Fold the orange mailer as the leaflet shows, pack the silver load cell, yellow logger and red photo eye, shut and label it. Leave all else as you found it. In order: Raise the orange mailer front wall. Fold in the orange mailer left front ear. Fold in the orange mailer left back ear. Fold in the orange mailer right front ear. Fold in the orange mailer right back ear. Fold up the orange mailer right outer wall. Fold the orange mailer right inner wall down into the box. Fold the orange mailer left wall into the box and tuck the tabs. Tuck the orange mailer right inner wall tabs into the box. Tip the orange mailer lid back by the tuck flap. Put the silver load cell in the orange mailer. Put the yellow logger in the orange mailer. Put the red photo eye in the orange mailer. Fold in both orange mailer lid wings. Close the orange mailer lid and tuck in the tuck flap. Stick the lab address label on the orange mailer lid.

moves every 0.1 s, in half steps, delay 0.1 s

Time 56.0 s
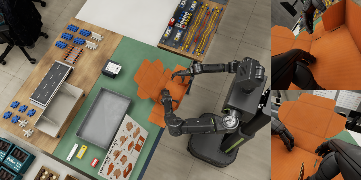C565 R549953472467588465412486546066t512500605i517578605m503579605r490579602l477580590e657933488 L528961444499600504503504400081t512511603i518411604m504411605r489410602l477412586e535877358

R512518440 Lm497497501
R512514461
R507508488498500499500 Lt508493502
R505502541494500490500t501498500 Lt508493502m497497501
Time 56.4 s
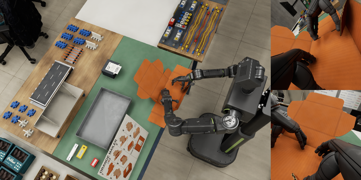C565 R550955462468588464412487546064t513502605i517578605m503579605r490579602l477580590e657936480 L528961444499600504503504400081t513511603i518411604m504410605r489410602l477412586e535877358

R505498591488500480500
R514494624485496478500t500498500 Lt508493502
R524492634483490481500
R532492634482486488500t499499500
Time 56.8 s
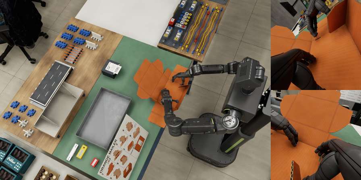C565 R551956473476588459411497546065t513501605i517578605m503579605r490579602l477580590e656932489 L528961443499600504503504400081t513511603i518411604m504410605r489410602l477412586e535877358

R528494627483482489500
R507498607482478483500
R483502584483474477500
R464504565481470472500 Lm497496500
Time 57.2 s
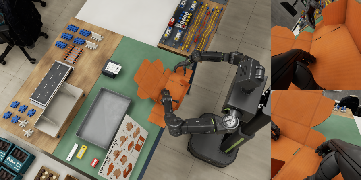C565 R556955494488585449407509536066t513500605i517578605m503579605r490579602l477580590e657921504 L528961444499600504503504400081t513511603i518411604m503411606r489410602l477412586e535877358

R455504553482470470500e381454521
R453506545482470470500e371440518 Lt506493502
R450506537484470471500e363428509
R443504505488476475500e370430495 Lt505492502
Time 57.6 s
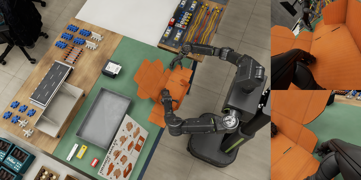C565 R550956504513578439406529517066t513500605i517578605m503579605r490579602l477580590e638914508 L528961444499600503503503400081t514511603i518411604m503409605r489410602l477412586e535877358

R440500472494484483500e392446481 Lt505491502m499499500
R473492458499492490500 Lt504491502m499501501
R515486460503500499500r499504500 Lm500502501
R544482465509512509500
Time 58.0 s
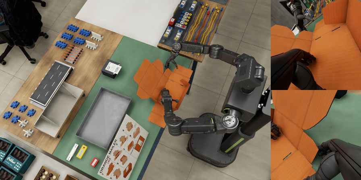C565 R541955502530572437409541503066t513500605i517578605m503579605r490578602l477580590e620904507 L528962444500600503503503400081t515512603i518411604m502407604r489410602l477412586e535877359

R549482461512520520500r500501500 Lt503492502m500503501
R543486455513526526500r500499500 Lt502492502m500504502
R534488450516530529500i501499501r500499500 Lt502493502m501505502
R524490447517530528500 Lt502494501
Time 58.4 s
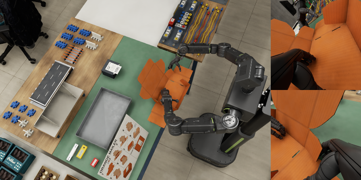C565 R548953496517578440406532515067t513500605i517580605m503579605r489580602l477580590e637908513 L528962444500600503503503400081t514512603i518411604m502407604r489410602l477412586e535877359

R517492443520530527500 Lm502506502
R510494437521528525500 Lt501495501
R501496432522526521500i501498500 Lm502507502
R488496430524522515500 Lt500495501m502508502
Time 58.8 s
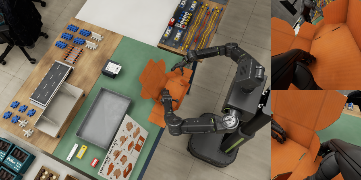C565 R551951487493586450407513535067t513500605i517579606m503579605r489579602l477580590e650911513 L528962444500600503504503400081t514512602i518411604m502407604r489410602l477412586e535877359

R477500430523516508500 Lm502509502
R462504436522510501500
R451512444521504495500 Lt499494501m502510502
R442520457518502492500
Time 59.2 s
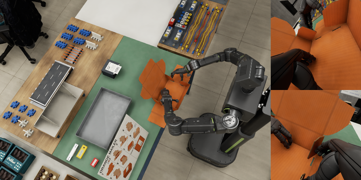C565 R548951475482591463411501546066t512500605i518578605m503579605r489579602l477580590e647918506 L528962444500600503504503400081t514512602i518411604m502407604r489410602l477412586e535877359

R442526468516500493500 Lm503511503
R458520481t501501500 Lt498494501
R485510494503500499500 Lm503512503
R530502524487500507500i500501500e545492527 Lm502513503
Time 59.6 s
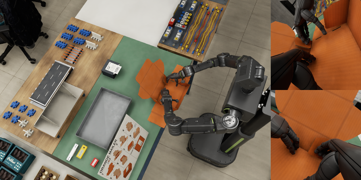C565 R539955469486595472412500547065t512500605i518577606m503579605r489579602l477580590e636922499 L528962444500600503504503400081t515512602i518411604m503407605r489410602l477412586e535877359

R570500552473500515500e599482552 Lt497494501m502514502
R587500578465500517500t500499500i500502499e627464568 Lt496494501
R586498593463500518500 Lm502515502
R578496600464500516500i500501500 Lt496494501
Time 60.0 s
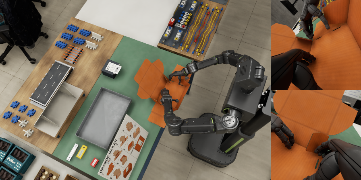C565 R547955475480590461412500547065t513501605i518578605m503579605r489579602l477580590e648919506 L528961444500600503504503400081t514512602i518411604m503408605r489410602l477412586e535877359

R575494600463502514500 Lm503515503
R586492584460508503500 Lt496494501
R600492564456514492500 Lm503516503
R610492540452518483500 Lm503516502
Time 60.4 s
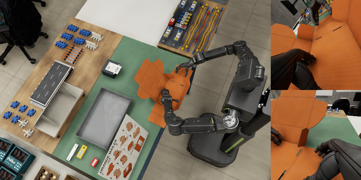C565 R561954492473577442412504547067t513500605i518579605m503579605r489579602l477580590e666906516 L528961444500600503504503400081t514512602i518411604m503408605r489410602l477412586e535877359

R617494523449518477500 Lt495494501
R619494515448518474500 Lm503516502
R613494510452516476500 Lm502515502
R577494506466510483500
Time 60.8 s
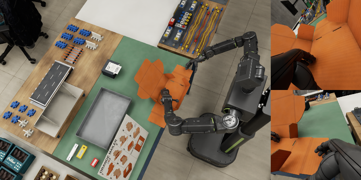C565 R581952497473561425420529552067t513500605i518579605m503579605r489579602l477580590e680889522 L528961444500600503504503400081t513512602i518411604m504411605r489410602l477412586e535877359

hold
R511500497493500496500 Lm501509502
hold
Lm501504503
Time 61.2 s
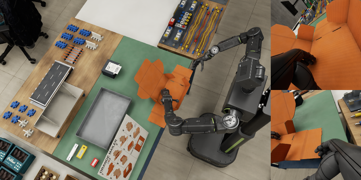C565 R591951498473551418425542551067t513500605i518579605m503579605r489579602l477580590e684881522 L528961444499600504504504400081t512511602i518411604m505417605r489410602l477412586e535877358

Lm500503503
Lm500502503
Lm500500502
R506510497t500498500i499502500m500502500r500502500l500501499 Lt498496500m500499502
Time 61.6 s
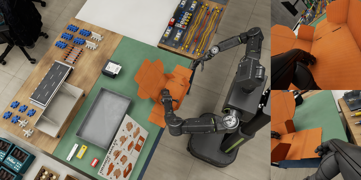C565 R591951498474551418425542550067t513500605i518579605m503579605r489579602l477580590e684881522 L528961444499600504504504400081t511510603i518411604m504417606r489410602l477412586e535877358

R529536489 Lm500498502
R544560483500502500500 Lm500496501
R535578487 Lt499497500m499495501
R502572496l499503499 Lt499497501m499494501
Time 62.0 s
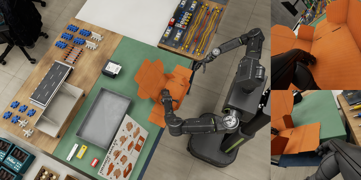C565 R596958496473551418425542551070t513498605i517581605m503580605r489581602l478579590e685882521 L528961444499600504504504400081t511509602i518411604m504416606r489410602l477412586e535877358

R454548513 Lt500497501m499494501
R423520519 Lm499493501
R422498509 Lm499491500
R441478499501494498500 Lt501497501m499490500
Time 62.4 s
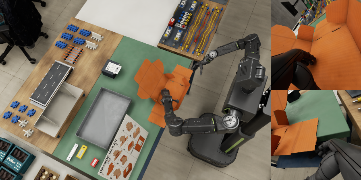C565 R589966498473550418425542551070t513498605i517581605m503581605r489581602l477581589e683894518 L528961444499600504504504400081t511509603i518411604m504416606r489410602l477412586e535877358

R468452501502478501500 Lm499489499
R487434507504464505500e485478515 Lt502497501m499488499
R493432512508452511500i501500500m502504500 Lm499487498
R497446510512446516500 Lt504498501
